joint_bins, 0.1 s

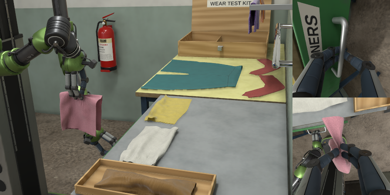R joints 8 -11 129 44 -113 106, 372 -190 1013, 0 0 -100, -8 -100 0, 1, tips 0 -12 145, 12 6 147, -12 6 147. L joints -50 -3 59 -12 -49 57, 399 0 697, 79 -1 -61, -61 1 -79, 0, tips 0 8 143, 12 -4 145, -12 -4 146. Torso joints 745. Base. Camera 974 -1205 1405, -31 89 -34, 95 32 -5

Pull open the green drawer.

128 128 128 128 128 128 0 128 128 128 128 128 128 128 128 128 126 127 129 128 128 130 0 128 128 128 128 128 128 128 128 128 128 128 128 128
